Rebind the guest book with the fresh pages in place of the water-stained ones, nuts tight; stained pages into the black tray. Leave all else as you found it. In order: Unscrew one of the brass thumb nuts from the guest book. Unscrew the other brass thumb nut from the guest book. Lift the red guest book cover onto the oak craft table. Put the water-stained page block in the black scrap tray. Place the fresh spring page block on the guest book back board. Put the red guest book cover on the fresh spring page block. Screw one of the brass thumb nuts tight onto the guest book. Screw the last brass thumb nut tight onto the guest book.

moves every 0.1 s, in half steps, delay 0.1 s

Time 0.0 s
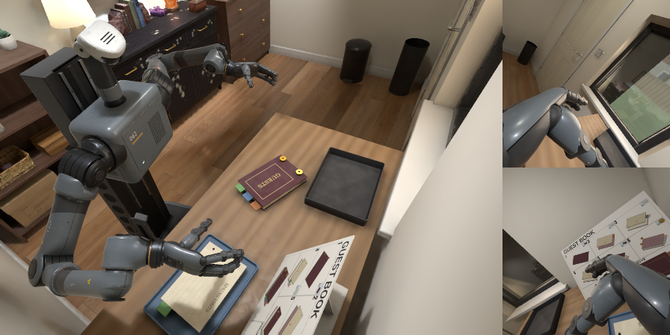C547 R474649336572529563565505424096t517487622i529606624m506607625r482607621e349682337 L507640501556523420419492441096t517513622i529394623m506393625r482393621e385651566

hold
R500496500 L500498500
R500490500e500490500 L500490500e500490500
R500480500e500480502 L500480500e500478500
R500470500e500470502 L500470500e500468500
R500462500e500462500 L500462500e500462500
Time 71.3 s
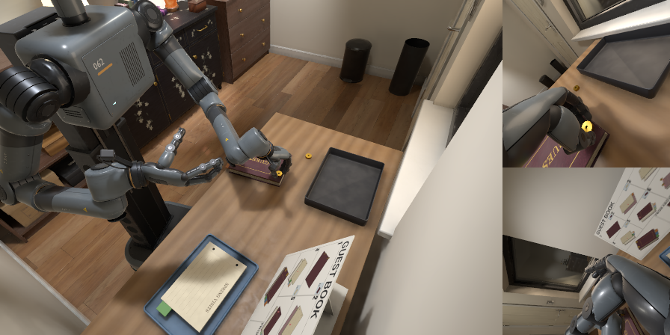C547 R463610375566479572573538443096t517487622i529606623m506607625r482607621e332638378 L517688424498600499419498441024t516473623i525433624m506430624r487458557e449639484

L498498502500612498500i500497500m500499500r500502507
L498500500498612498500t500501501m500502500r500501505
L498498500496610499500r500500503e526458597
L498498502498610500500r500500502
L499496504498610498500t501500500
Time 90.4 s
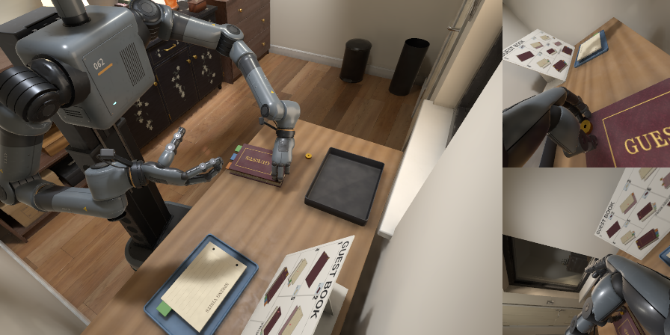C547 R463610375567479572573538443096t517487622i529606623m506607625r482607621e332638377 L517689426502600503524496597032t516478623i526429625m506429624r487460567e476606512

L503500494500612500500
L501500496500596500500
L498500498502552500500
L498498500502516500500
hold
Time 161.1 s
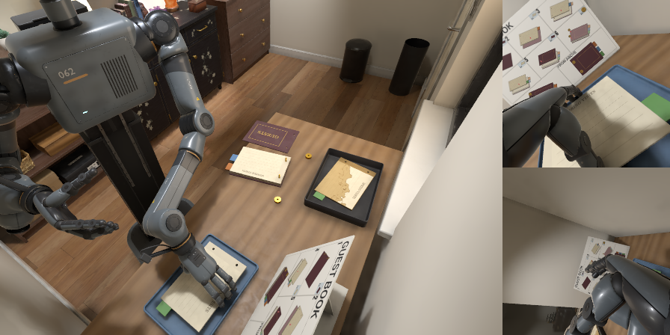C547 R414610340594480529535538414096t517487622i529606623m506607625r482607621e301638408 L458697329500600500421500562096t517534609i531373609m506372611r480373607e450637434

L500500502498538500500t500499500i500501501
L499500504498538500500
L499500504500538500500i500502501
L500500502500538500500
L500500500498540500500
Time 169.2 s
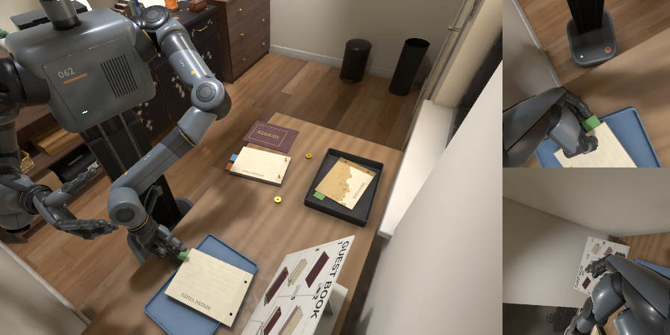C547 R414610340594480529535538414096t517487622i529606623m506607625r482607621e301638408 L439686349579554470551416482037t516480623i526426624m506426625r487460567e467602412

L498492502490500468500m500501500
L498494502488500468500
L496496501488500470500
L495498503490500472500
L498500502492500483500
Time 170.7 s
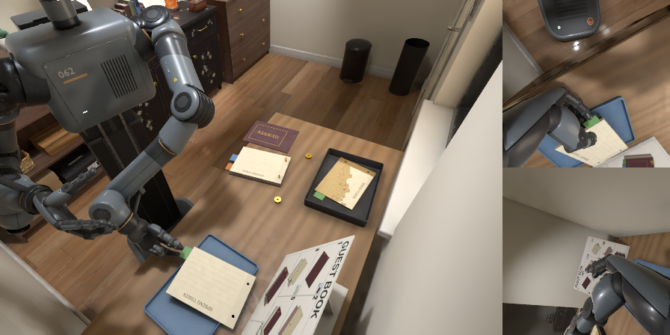C547 R414610340594480529535538414096t517487622i529606623m506607625r482607621e301638408 L438683350592521466520402493025t516472624i525435625m506426625r487460567e456604408

Lt500495500i499506500
Lt500495500i499507500
Lt500495500i499507500
Lt500495500i499507500
Lt500495500i499506500
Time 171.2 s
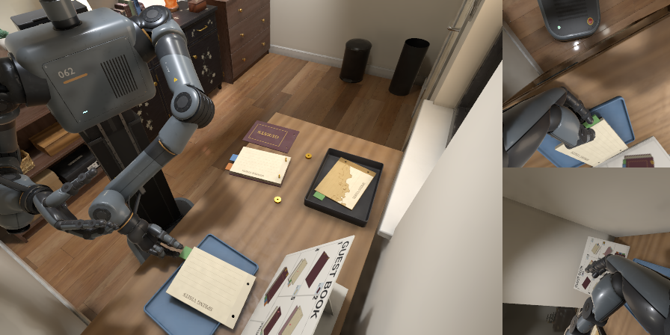C547 R414610340594480529535538414096t517487622i529606623m506607625r482607621e301638408 L438683350592521466520402493014t517465624i524444625m506426625r487460567e457604408

Lt500495500i500504499
Lt500495500
Lt501495498i500505498m500503499
Lt502483492i499511496m500510497r500500498
Lt505470483i498519492m500517494r500500497
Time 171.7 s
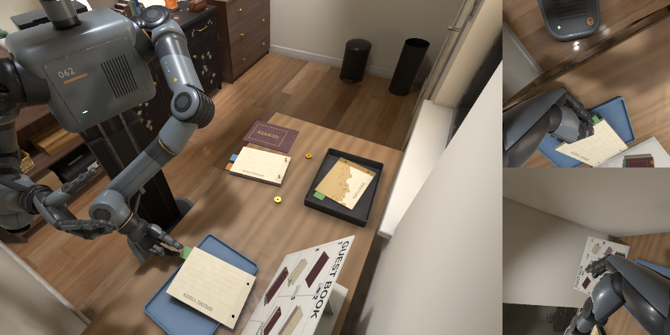C547 R414610340594480529535538414096t517487622i529606623m506607625r482607621e301638408 L438683350592521466520402493005t517459624i524448625m506427625r487460567e457604408

Lt504476488i499516493m500512496
Lt503486494i499510495m500503500r500500497
Lt503496499i500506497m500494503r500500497
Lt502506503i500499500m500498504r500500503
Li500499501
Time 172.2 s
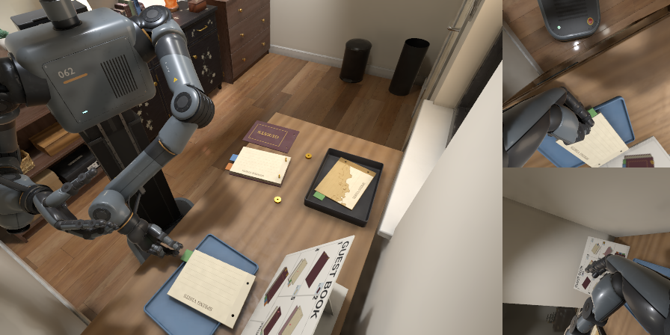C547 R414610340594480529535538414096t517487622i529606623m506607625r482607621e301638408 L438683350592521466520402493000t514454621i524448625m506437622r487460562e457604408

hold
Lm500504500
Lm500505500
Lm500505500
Li500501499m500505500
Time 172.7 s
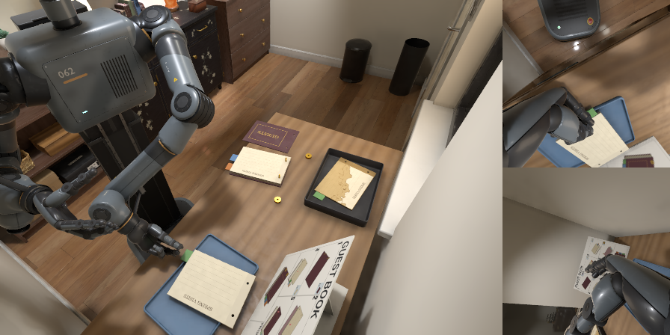C547 R414610340594480529535538414096t517487622i529606623m506607625r482607621e301638408 L438683350592521466520402493000t516459623i524447626m506441625r487460566e457604408

Lt500499500m500505500
Lm500505500
Lt501494498i500504499m500503499
L502500500t504477490i499514494m500510494r500500498
Lt505471485i499517492m500512492r500500497
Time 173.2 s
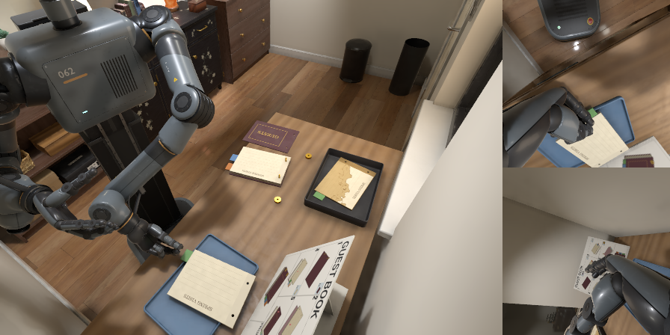C547 R414610340594480529535538414096t517487622i529606623m506607625r482607621e301638408 L438683350592521466520402493000t516458623i524447625m506447624r487460566e457604408

Lt503480491i499512495m500508496
Lt503490495i499507497m500503498r500500497
Lt501498499i500502499m500499500r500500497
Lt501502500i500501500m500498501
L500492500499500496500m500498501r500500497
L500480500495500489500r500499498
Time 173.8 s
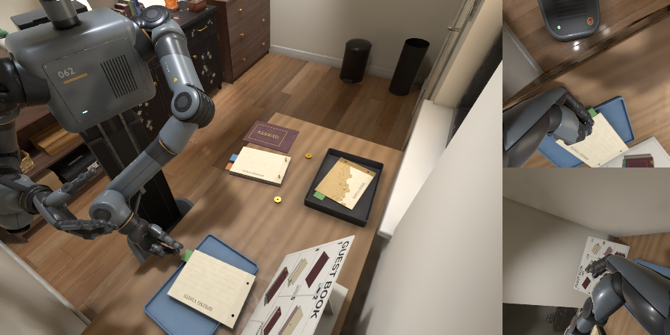C547 R414610340594480529535538414096t517487622i529606623m506607625r482607621e301638408 L438682350592520466519402493000t515457622i524447625m506446624r487460561e457604408

L500470502494500483500
L500468500494500483500r500499501
L500468500492500483500e494506499
L500468500492500483500e495518505
L500476500496500485500m500501499e497518508
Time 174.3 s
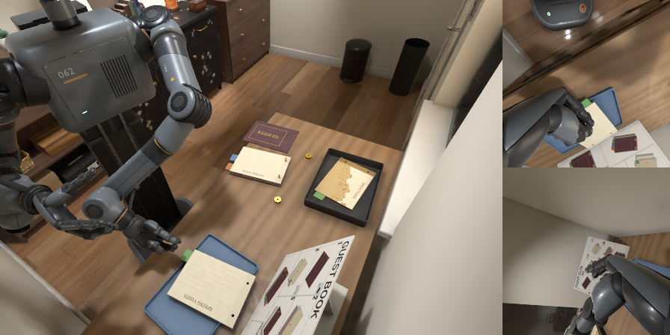C547 R414610340594480529535538414096t517487622i529606623m506607625r482607621e301638408 L438674350594505465505400499000t515458622i524448625m506446624r487459561e455603406

L500488500t501498499
L500498500498500498500m500501500
hold
L500500500
L507500497491492505500t501503501i500497501m500496501r500500501
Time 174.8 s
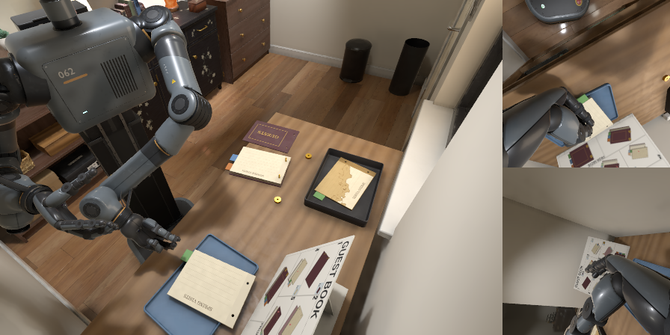C547 R414610340594480529535538414096t517487622i529606623m506607625r482607621e301638408 L438671350594500465500400501000t515458622i524448625m506446624r487459561e455605407

L515500492478480515500t500524504i502476503m500477504r500501503
L522500489466470523500t499543502i504459501m500455502r500501505
L526500488464466525500t500551498i504456498m500454499r500501505
L526500488464466525500t501536496i503465495m500467497
L526500486462466525500t502518497i502482496m500485497
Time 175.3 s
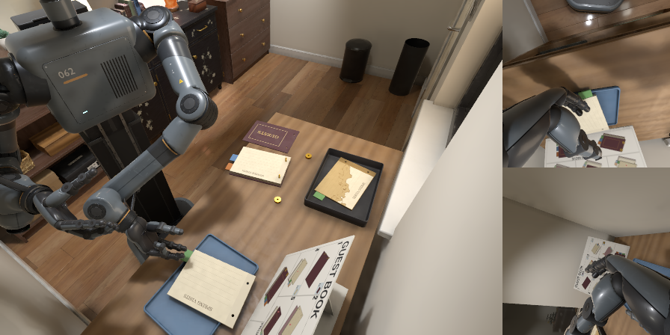C547 R414610340594480529535538414096t517487622i529606623m506607625r482607621e301638408 L444672348599512488515406530091t515507623i528401626m506398626r487460566e460607411

L526500486462466525500
L526502486464468525500
L527502484464466523500
L529502482466464523500
L529504480468462526500
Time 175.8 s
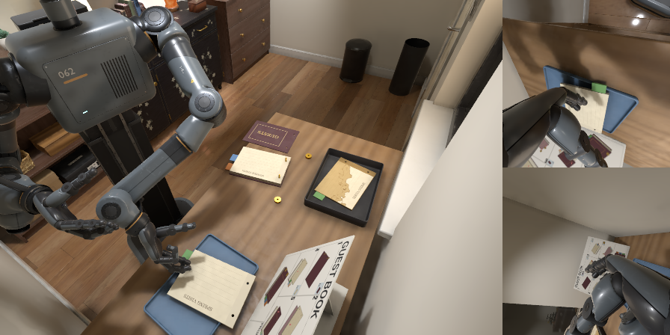C547 R414610340594480529535538414096t517487622i529606623m506607625r482607621e301638408 L450673345594531510518424562096t517512622i529394623m506393625r487460567e465610415

L529506480468462526500e514508516
L529506480468462524500
L529506480468462524500
L529506478468462524500
L529506478468462526500
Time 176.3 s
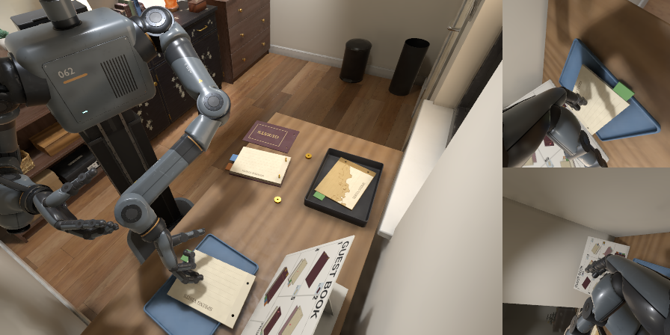C547 R414610340594480529535538414096t517487622i529606623m506607625r482607621e301638408 L458676340577557528506450586096t517512622i529394623m506393625r487460567e468613420

L529508478470460524500
L529508478474458523500
L528508476474458523500
L528508476474456523500
L528508476474456523500e495508503
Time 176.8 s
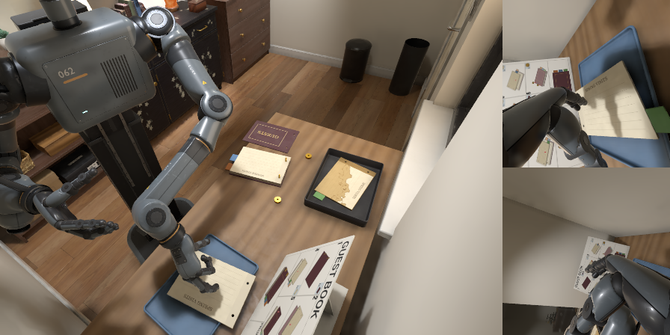C547 R414610340594480529535538414096t517487622i529606623m506607625r482607621e301638408 L464679334550580534479473594096t517512622i529394623m506393625r487460567e468618423

L527508478474456523500e497506504
L527506478474456523500
L526506477476456523500
L523506479479454519500
L521504479479452517500
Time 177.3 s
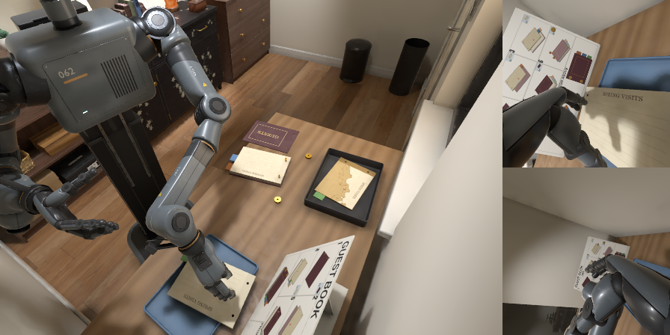C547 R414610340594480529535538414096t517487622i529606623m506607625r482607621e301638408 L471682328518594529446485583096t517512622i529394623m506393625r487460567e465620423

L521504479481452517500
L521504479481450519500
L521502481481450519500
L519502481481452517500
L514502486486462512500
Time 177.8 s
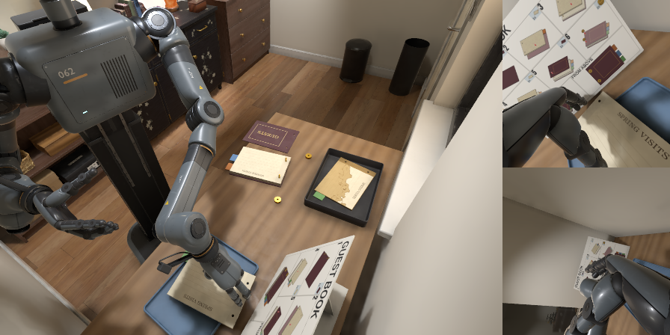C547 R414610340594480529534538414096t517487622i529606623m506607625r482607621e301638408 L475683322491599513416485552096t517512622i529394623m506393625r487460567e460620420

L507500493493482505500
L502500498
L500500500500500500500
hold
hold
hold
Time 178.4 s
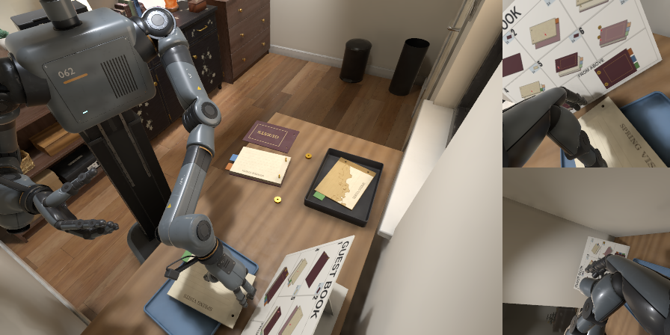C547 R414610340594480529535538414096t517487622i529606623m506607625r482607621e301638408 L476683321486599507411484542096t517512622i529394623m506393625r487460567e458620419

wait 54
L502518500500494500500
L504536501500488500500
L502538500
L498528500
L491516505
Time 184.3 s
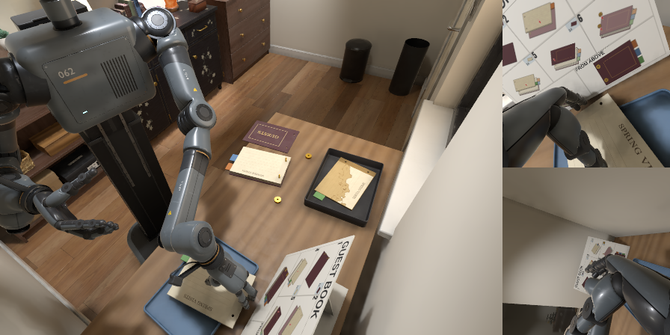C547 R414610340594480529534538414096t517487622i529606623m506607625r482607621e301638408 L477690321485599506409484537096t517512622i529394623m506393625r487460567e455620417

L485506508
L482500510e508508511
L480500509500498500500e508506511
L480500509
L482498510
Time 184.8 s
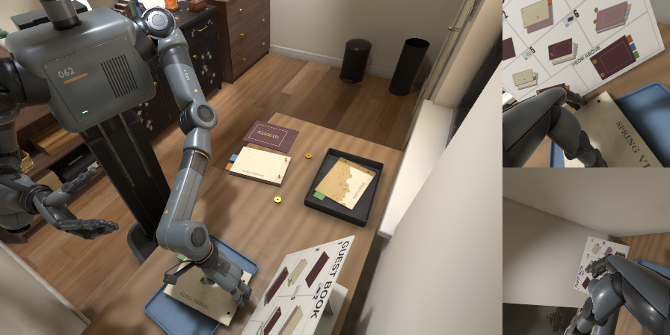C547 R414610340594480529535538414096t517487622i529606623m506607625r482607621e301638408 L473691323486599506408485537096t517512622i529394623m506393624r487460567e455622419

L491488505
L500478500
L504466499
L504458499
L502470500
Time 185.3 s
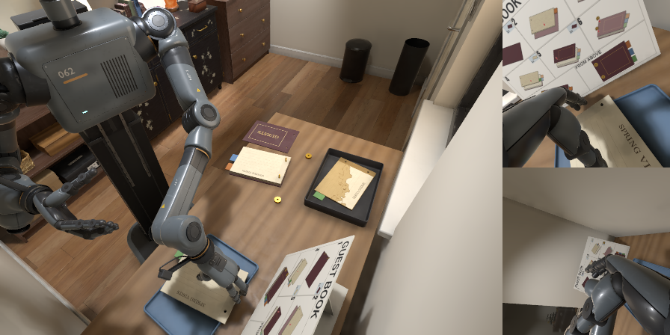C547 R414610340594480529535538414096t517487622i529606623m506607625r482607621e301638408 L471686323485599506408484537096t517512622i529394623m506393624r487460567e457623420

hold
hold
hold
hold
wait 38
L493484505498516500500t500489501i499505501m500506500
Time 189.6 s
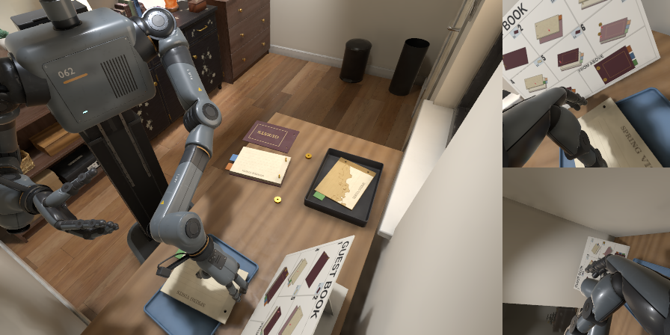C547 R414610340594480529535538414096t517487622i529606623m506607625r482607621e301638408 L471683323485599506408484537096t517512622i529394623m506393624r487460567e458622421

L484472512496534497500t500483501i499511501m500512500
L477478521494550497500t500484501i499511501m500512500
L472492524492564497500t500487500i499512500m500512500e548516558
L470500526492570497500t500487500i499512500m500512500
L468502526492570497500t500486500i499512500m500512500
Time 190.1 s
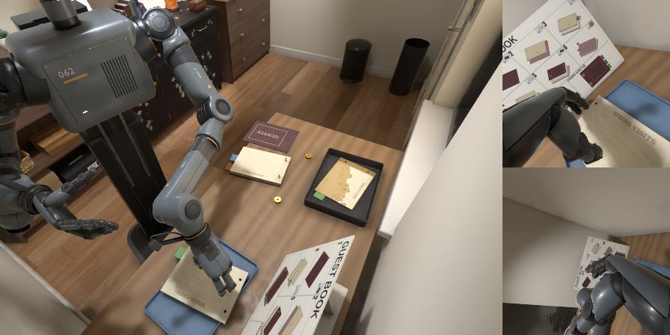C547 R414610340594480529535538414096t517487622i529606623m506607625r482607621e301638408 L466679327491599507431489571069t517493623i528409625m506407624r487460567e466626430

L466504525492570497500t500488500i499512500m500512500
L468504528492572497500t500496500i499512500m500512500
L468504528494572497500t500498500i500505500m500507500
L468504526494570497500t500499500i500505500m500505500e539474526
L468502526494570497500t500502500i500501500m500501500
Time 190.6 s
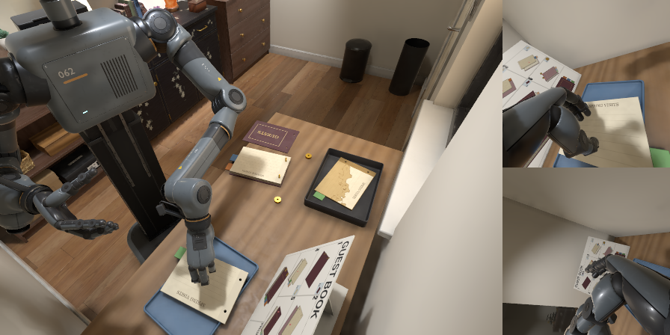C547 R414610340594480529535538414096t517487622i529606623m506607625r482607621e301638408 L458680334498600505489495599041t517482623i526424625m506424624r487460567e476625443

L470502526494570497500t501491499i499507499m500505499r500500499
L468504526497570493500t500499500i500501500m500502500r500500501
L466504525499570490500t500490499i500505499m500505499r500500499
L466504523507566483500t499502500i500498500m500499500r500500501
L466504523510564473500
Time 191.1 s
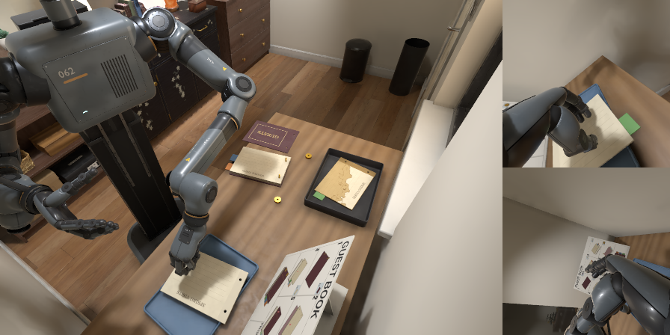C547 R414610340594480529535538414096t517487622i529606623m506607625r482607621e301638408 L449681341508600502551495586030t517476623i526429624m506428624r487460567e485616444

L464506525513564469500m500498501
L462506525513564469500
L464504527513562468500
L466504527511562467500
L466506527511562469500
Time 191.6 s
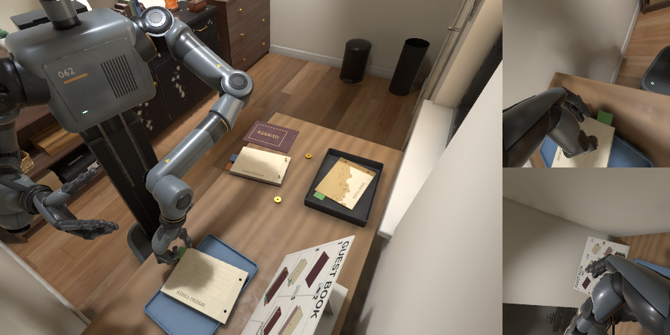C547 R414610340594480529534538414096t517487622i529606623m506607625r482607621e301638408 L441682348537593500584467542036t516479623i526427624m506427625r487460567e484608433

L465508529513562469500
L465506529513562468500
L467506530511562467500
L467506530511562469500
L472506528512558471500e470476459
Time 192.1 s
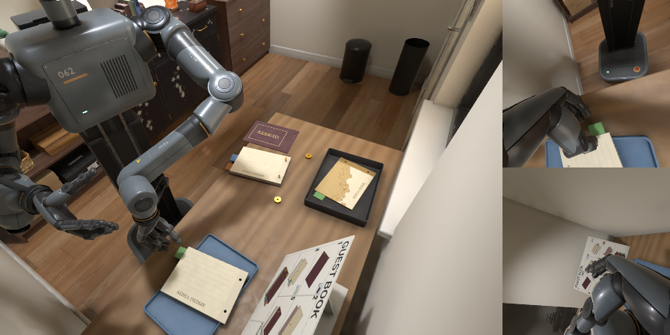C547 R414610340594480529535538414096t517487622i529606623m506607625r482607621e301638408 L433683354557580481579440487036t516479623i526427624m506427625r487460567e478602422

L483504518509536481500
hold
L500500502
hold
L502502498500500502500
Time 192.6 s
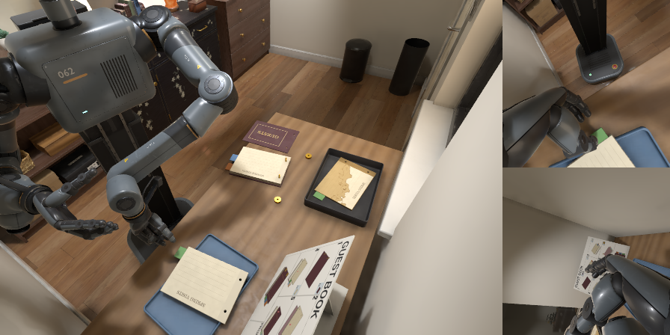C547 R414610340594480529535538414096t517487622i529606623m506607625r482607621e301638408 L430684357561574472567433468036t516479623i526427624m506427625r487460567e474599416

L509512491501500506500
L520524485504500513500
L527530482506500515500
L527530482506500515500
L518524486503500510500
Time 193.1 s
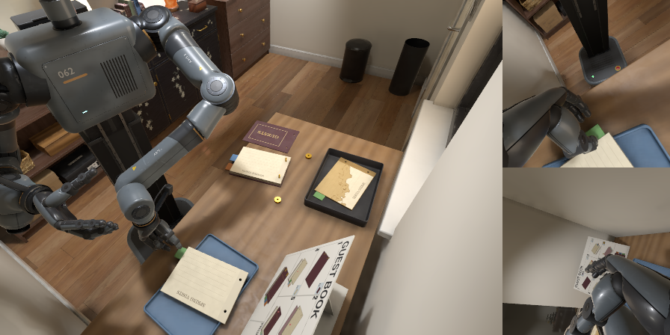C547 R414610340594480529534538414096t517487622i529606623m506607625r482607621e301638408 L434689354554580475573440466036t516479623i526427624m506427625r487460567e474601418

L511518494
L509514495
L507512497
L504508499
hold
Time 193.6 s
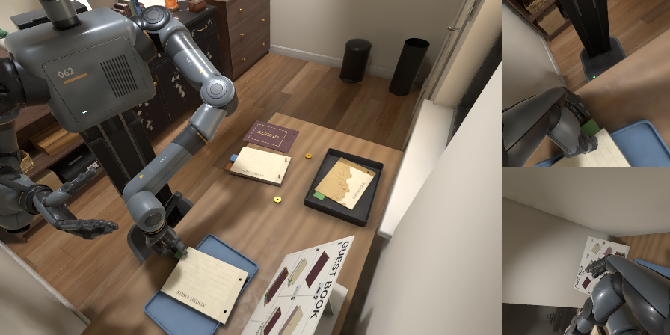C547 R414610340594480529535538414096t517487622i529606623m506607625r482607621e301638408 L437693352551582475574443465035t516479623i526428624m506427625r487460567e474603418

hold
L510500497i500499501
L517498494
L519498493i500499501m500499500
L517500492
L515500492i500499500
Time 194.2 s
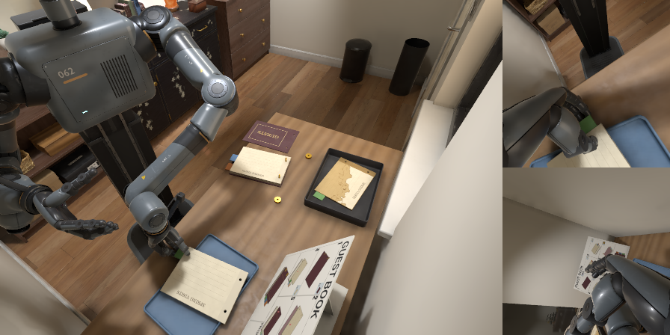C547 R414610340594480529535538414096t517487622i529606623m506607625r482607621e301638408 L439693351551582475575443465036t516479623i526427625m506427625r487460567e474603419

L515500494498498498500
L509492495494500487500
L502484500489500476500i500499500
L498480502486500470500
L496482501486500470500
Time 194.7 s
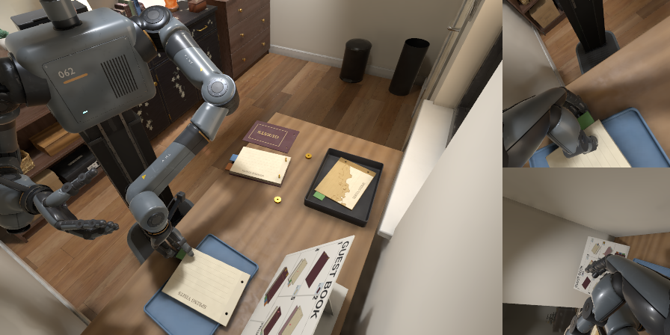C547 R414610340594480529535538414096t517487622i529606623m506607625r482607621e301638408 L442691350558576472569435468037t516479623i526426625m506426625r487460567e474602418

L496484501486500470500
L497486504486500470500m500501500
L497488504486500470500i500501500
L498490502484500469500
L496492501486500470500
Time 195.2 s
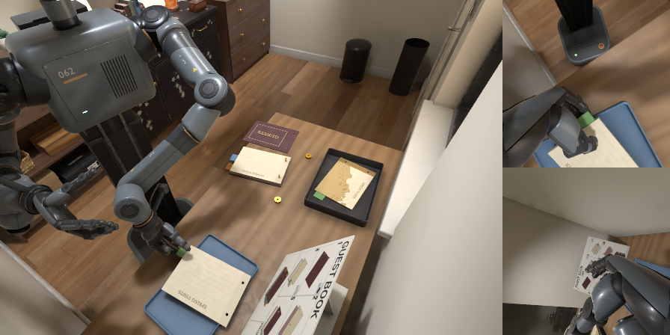C547 R414610340594480529535538414096t517487622i529606623m506607625r482607621e301638408 L442686350577553464548415478037t516479623i526426625m506426625r487460567e471600414

L497494504486500470500
L497496504486500470500
L495498503486500472500e464504481
L496500501490500482500
L500500500497500493500
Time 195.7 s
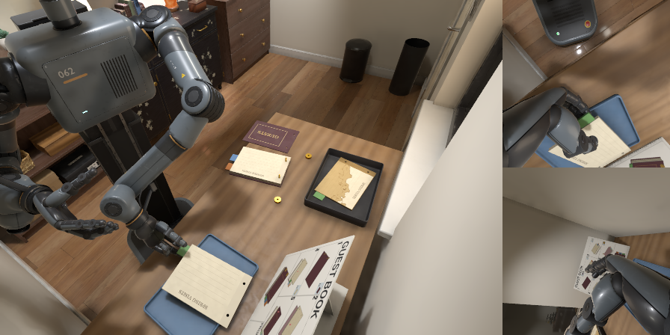C547 R414610340594480529535538414096t517487622i529606623m506607625r482607621e301638408 L441683350588524458522403490036t516479623i526426625m506426625r487460567e462601409

Lm500502499
Lt501498501i500504500m500501500
Lt501496501i499506500
Li499506499
Lt500495500i500501500
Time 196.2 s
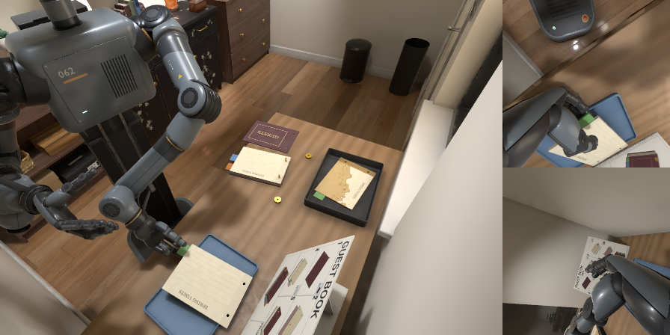C547 R414610340594480529535538414096t517487622i529606623m506607625r482607621e301638408 L442683350588521458520402492034t517478624i526429625m506427625r487460567e461601409

Lt500495500
Lt500495500i500499500
Lt500495500
Lt500495500
Lt500495500
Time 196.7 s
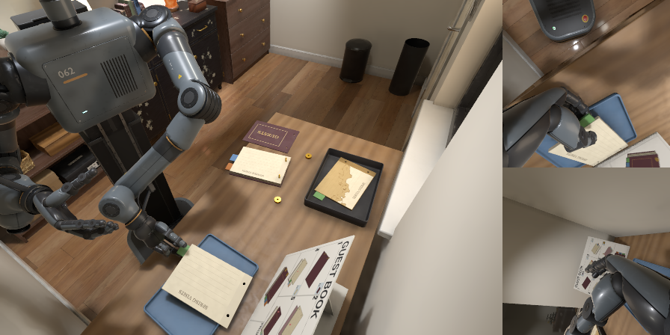C547 R414610340594480529535538414096t517487622i529606623m506607625r482607621e301638408 L441683350588521458520402492026t517471624i526429625m506427625r487460567e461601409

Lt500495500
Lt500495500
Lt500495500
Lt500495500
Lt500495500
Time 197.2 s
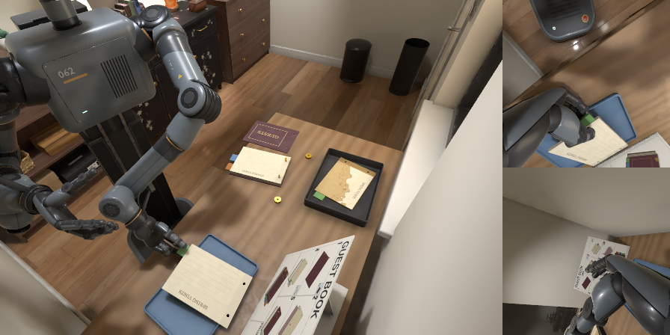C547 R414610340594480529535538414096t517487622i529606623m506607625r482607621e301638408 L441683350588521458520402492019t517464624i526429625m506427625r487460567e461601409

Lt500498500i500501500m500501500r500500499
Lt501490496i499507499m500506499r500500498
Lt503477488i499514496m500513495r500500497
Lt505465478i498521493m500519492r500500497
Lt505469479i498519493m500517493r500500497
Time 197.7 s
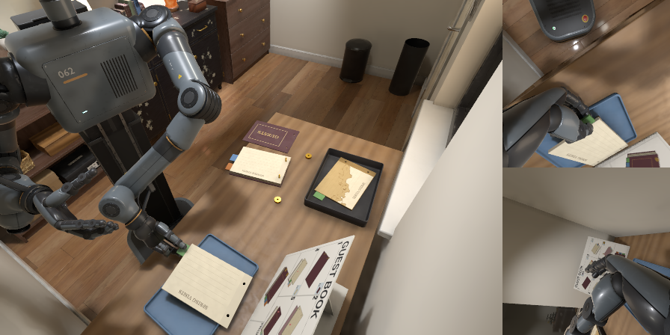C547 R414610340594480529535538414096t517487622i529606623m506607625r482607621e301638408 L441683350588521458520402492002t518452621i525434624m506433624r487460565e461601409

Lt505471481i498519493r500500497
Lr500500497
Lt506472481i498520493m500516493r500500497
Lr500500497
hold
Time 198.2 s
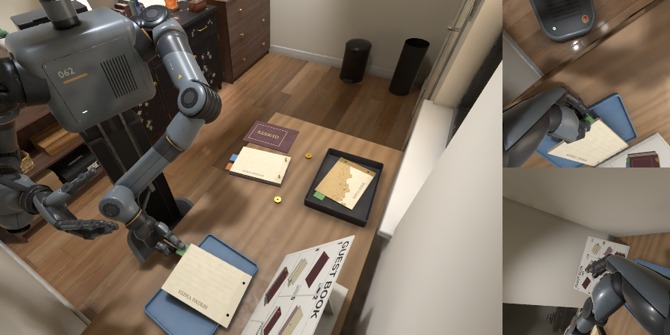C547 R414610340594480529535538414096t517487622i529606623m506607625r482607621e301638408 L441683350588522458520402491000t517450619i525435624m506434623r487460561e461601409

Lr500499498
L500496500500500498500
L498486502497500492500
L498474502492500485500t507472481r500499498
L498468502490500482500
